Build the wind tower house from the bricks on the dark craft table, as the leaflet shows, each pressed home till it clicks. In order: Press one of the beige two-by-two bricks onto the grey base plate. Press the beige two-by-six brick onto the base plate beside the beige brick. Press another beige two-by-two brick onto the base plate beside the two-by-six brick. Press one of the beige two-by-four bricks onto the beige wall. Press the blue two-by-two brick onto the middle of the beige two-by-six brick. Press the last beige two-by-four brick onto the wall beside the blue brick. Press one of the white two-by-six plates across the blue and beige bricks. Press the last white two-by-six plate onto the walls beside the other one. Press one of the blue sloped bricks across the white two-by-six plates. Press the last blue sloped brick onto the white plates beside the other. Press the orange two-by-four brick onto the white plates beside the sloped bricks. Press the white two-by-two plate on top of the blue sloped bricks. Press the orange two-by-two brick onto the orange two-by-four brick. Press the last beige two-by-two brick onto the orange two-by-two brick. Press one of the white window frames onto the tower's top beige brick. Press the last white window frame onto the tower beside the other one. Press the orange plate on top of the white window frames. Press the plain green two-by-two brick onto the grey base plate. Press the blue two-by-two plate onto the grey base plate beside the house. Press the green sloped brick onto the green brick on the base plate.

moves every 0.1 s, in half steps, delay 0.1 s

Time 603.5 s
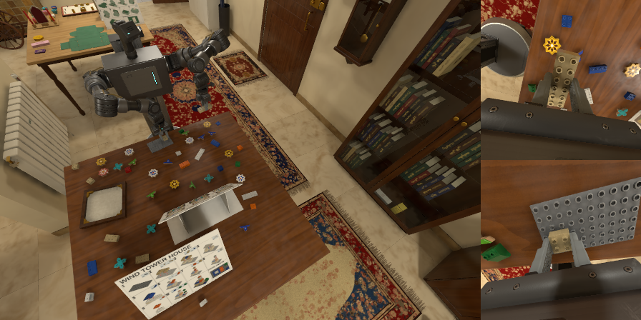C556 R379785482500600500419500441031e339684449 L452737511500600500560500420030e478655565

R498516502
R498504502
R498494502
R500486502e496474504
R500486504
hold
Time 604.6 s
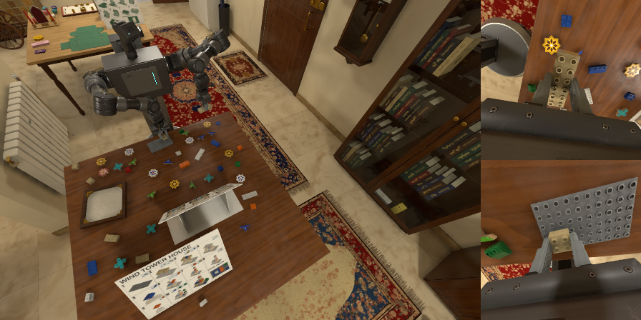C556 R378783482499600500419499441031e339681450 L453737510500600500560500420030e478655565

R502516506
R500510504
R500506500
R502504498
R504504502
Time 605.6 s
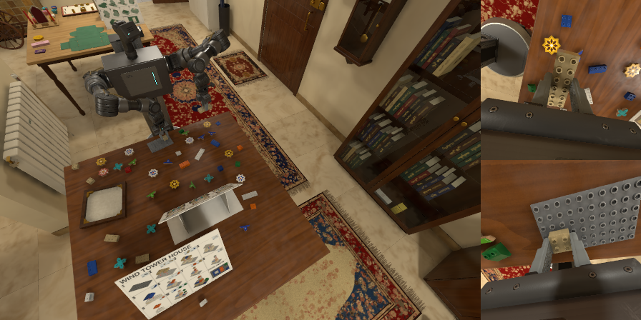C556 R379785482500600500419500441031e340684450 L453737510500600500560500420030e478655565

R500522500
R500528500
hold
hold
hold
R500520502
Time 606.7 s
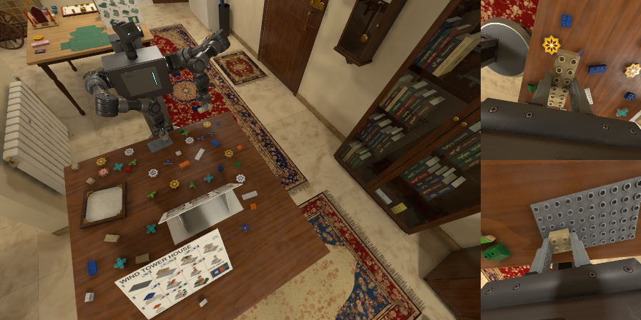C556 R379785483500600500419500441031e340684450 L453737510500600500560500420030e478655565

R502504500
R504504500
R504504502
R500506504
R500510504
R500516504
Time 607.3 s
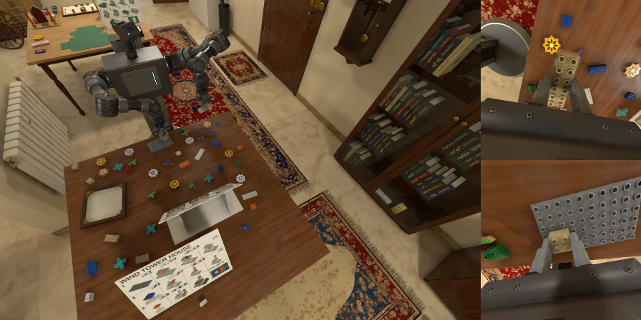C556 R379785482500600500419500442031e340684450 L453737510500600500560500420030e478655565

R500522502
R500528502
hold
hold
hold
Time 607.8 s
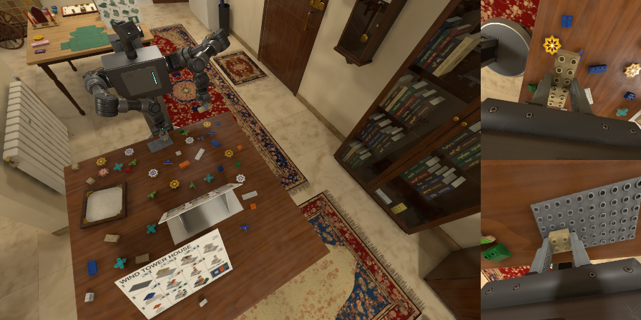C556 R379785482500600500419500442031e340684450 L452737511500600500560500420030e478655565

R500520506
R498512506
R498508508
R496504506
R498504504
R500504498
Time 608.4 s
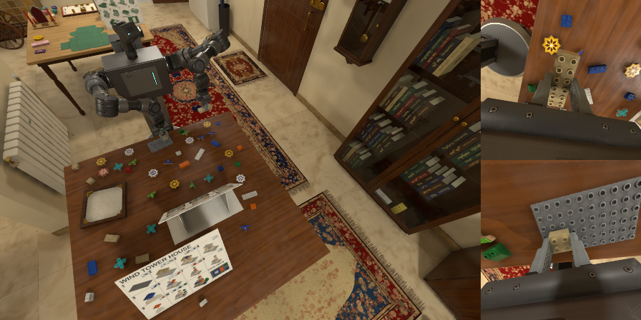C556 R379785483500600500419500442031e340684450 L453737510500600500560500420030e478655565

R504504498
R506504502
R504504504
R500506506
R498510504
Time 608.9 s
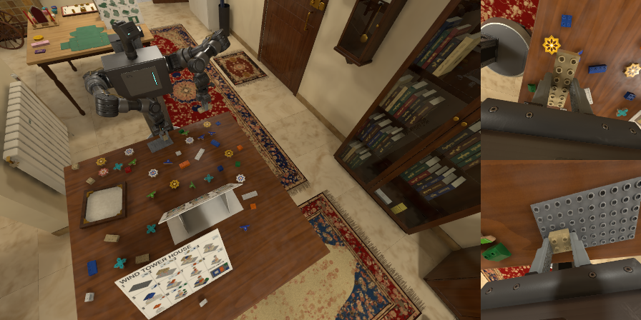C556 R379785482499600500419499442031e340684450 L453737510500600500560500420030e478655565

R498516502
R500522502
R500528502
hold
hold
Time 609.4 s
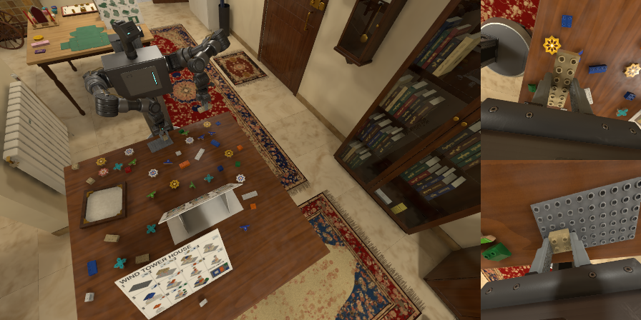C556 R379785483500600500419500442031e340684450 L452737511500600500560500420030e478655565

R500516502
R500504502e498488502
R500494502e496482502
R500486502e494476502
R500486504
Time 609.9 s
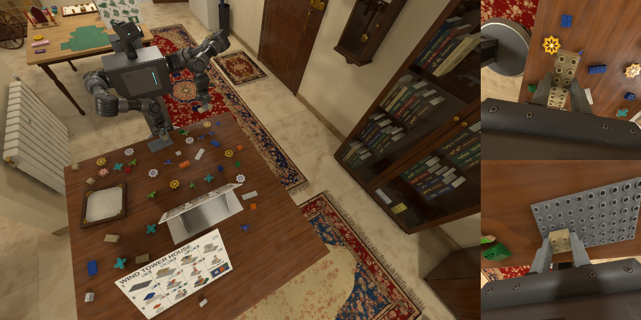C556 R379785483500600500419500441031e340683450 L453737510500600500560500420030e478655565

hold
R500500502
hold
hold
R500506502
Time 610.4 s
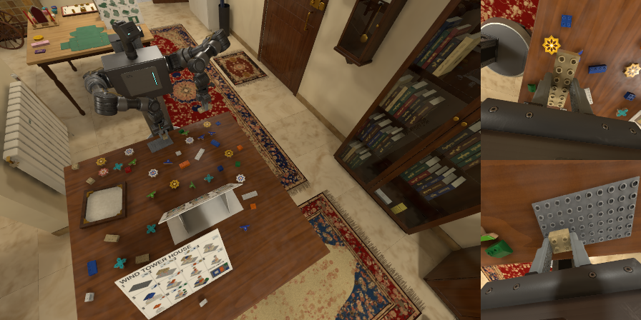C556 R379783483500600500419500441031e339682450 L453737510500600500560500420030e478655565

R502510504
R502510504
R502510502
hold
hold
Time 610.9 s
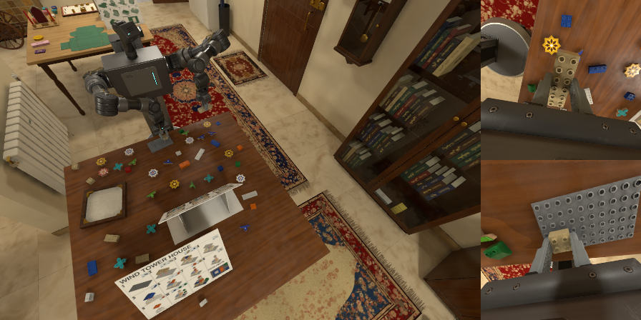C556 R379784483500600500419500441031e340683450 L453737510500600500560500420030e478655565

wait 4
R502502502
hold
hold
hold
R500504504
hold
hold
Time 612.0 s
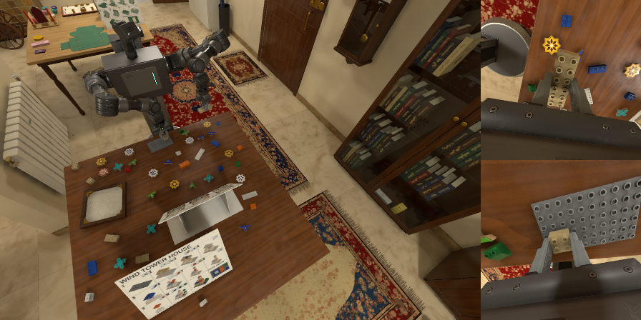C556 R379785483500600500419500441031e340683450 L453737510500600500560500420030e478655565

R500502502
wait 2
R500504502
hold
R500504502
R500506502
R500510502
R500516502
R500522502500500500500
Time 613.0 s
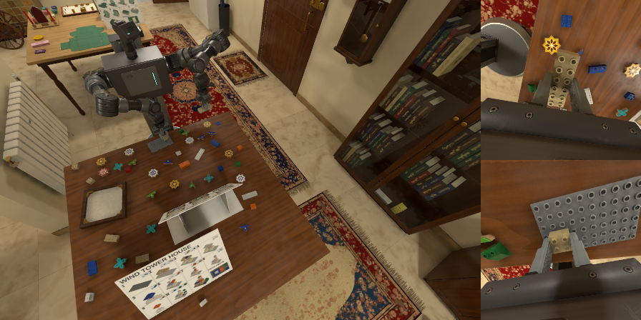C556 R379786483500600500419500441031e340684450 L453737510500600500560500420030e478655565

R500524502
hold
R500522502
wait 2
R500512502
R500506502500500500510
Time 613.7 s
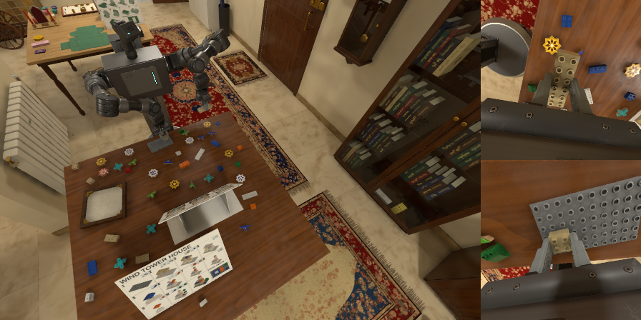C556 R379786483500600499419500441031e340685450 L452737510500600500560500420030e478655565

R500504502
hold
hold
L496504500
L478516487
